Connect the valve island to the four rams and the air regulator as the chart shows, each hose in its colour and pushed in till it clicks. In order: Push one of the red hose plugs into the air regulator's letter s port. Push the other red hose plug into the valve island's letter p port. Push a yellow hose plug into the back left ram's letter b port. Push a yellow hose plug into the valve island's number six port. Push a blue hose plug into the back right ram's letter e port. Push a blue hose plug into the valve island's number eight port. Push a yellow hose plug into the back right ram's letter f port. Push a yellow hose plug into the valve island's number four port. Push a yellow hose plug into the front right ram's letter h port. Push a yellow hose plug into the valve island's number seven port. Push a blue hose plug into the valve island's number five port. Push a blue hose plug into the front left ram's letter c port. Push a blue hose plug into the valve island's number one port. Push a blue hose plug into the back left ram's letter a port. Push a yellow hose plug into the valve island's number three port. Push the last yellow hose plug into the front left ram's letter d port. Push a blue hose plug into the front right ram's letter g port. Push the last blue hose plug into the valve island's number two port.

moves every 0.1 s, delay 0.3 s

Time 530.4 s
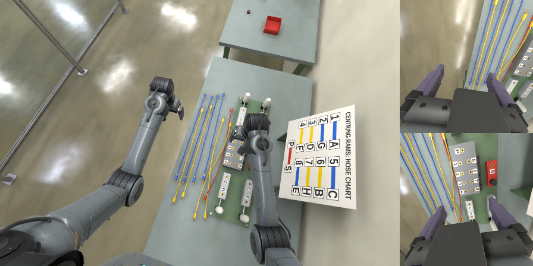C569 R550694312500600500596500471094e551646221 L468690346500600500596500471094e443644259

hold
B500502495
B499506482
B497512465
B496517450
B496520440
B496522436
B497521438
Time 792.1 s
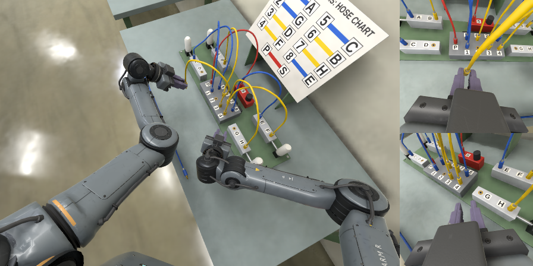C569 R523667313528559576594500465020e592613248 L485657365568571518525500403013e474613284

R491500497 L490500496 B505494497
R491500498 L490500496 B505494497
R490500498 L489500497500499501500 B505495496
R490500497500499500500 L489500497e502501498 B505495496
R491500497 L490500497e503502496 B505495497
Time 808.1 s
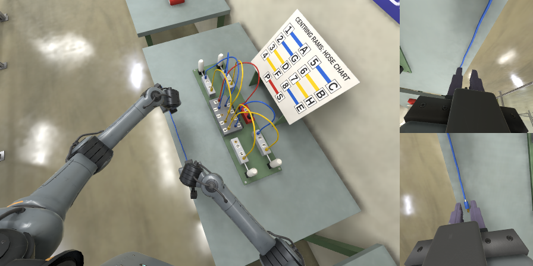C569 R492709285495597526595497530020e559649209 L461707365480591537412500453019e421629281

R500515499495499499500 L499511498510503503500
R500510500496499499500 L500506499507501502500
R501505500 L501502500504500502500
R500501500 L500500501
R500500500 L500500501500500500500
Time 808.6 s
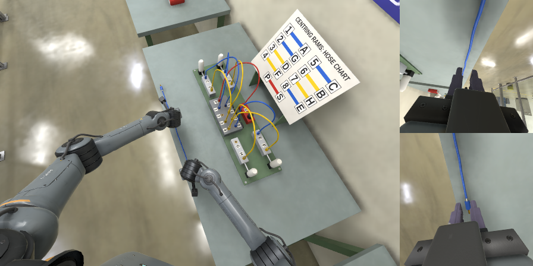C569 R491720283494599514594500535020e553650210 L461717362479580556406500465019e414628280

hold
R500501500
R501508498
R501516496
R501519495
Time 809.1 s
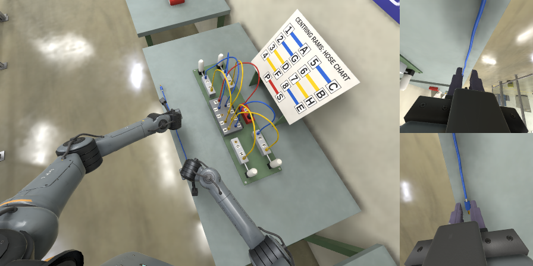C569 R491721283495599513594500535020e552649211 L461717363478579558406500465019e414628280

R500518496
R501515496e504498505
R501511497
R501508498
R500506499
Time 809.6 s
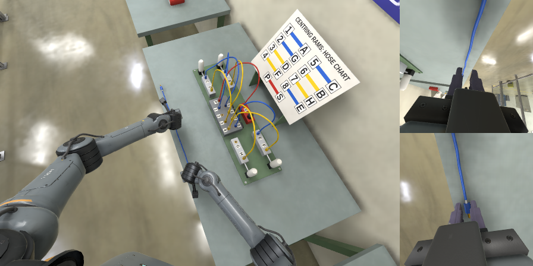C569 R491730281495599513594500535020e553649212 L461717363478579558406500465019e414628280

R500505500
R500504500
hold
hold
R500500500500500500480
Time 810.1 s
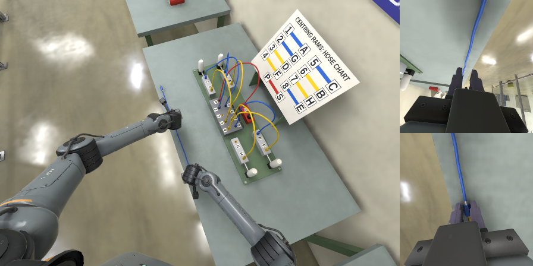C569 R492734281495599513594500535020e553649214 L461717363478579558406500465019e414628280

hold
hold
hold
hold
hold
hold
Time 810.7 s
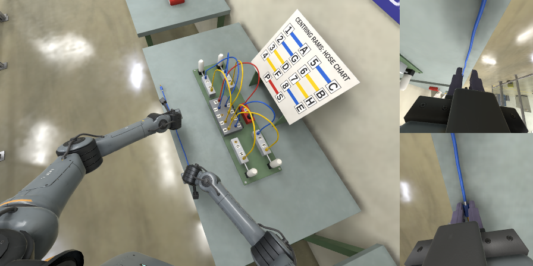C569 R492734281495599513594500535014e553649214 L461717363478579558406500465019e414628280

hold
R501495497
R502490493
R506490485
R509493477
R512496469
R514498464
R514499462
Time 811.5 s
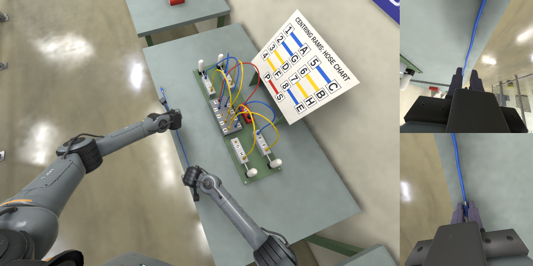C569 R493731277495599513594500535014e556650210 L461717363478579558406500465019e414628280

R514500462
R514501462
R514502463
R512503467
R510504472
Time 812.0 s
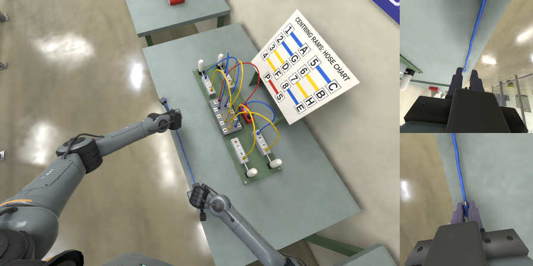C569 R500729258495599513594500535014e569650195 L461718363478579558406500465019e414628280

R507506480 L500499500
R505508487
R503507494
R501506498500500500514
R500503500500500500506
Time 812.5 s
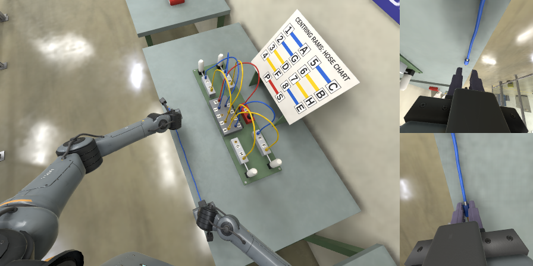C569 R506731241495599513594500535014e580647187 L461717362479579558406500465019e414628280

R500501500
hold
hold
hold
hold
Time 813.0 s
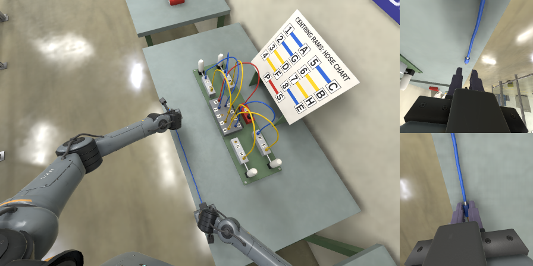C569 R507734240495599513594500535014e581647188 L461717362478579558406500465019e414628280

hold
R500499500
R499494500499500500500
R499489501498500499500
R498486502493500497500
R499485503488500495500
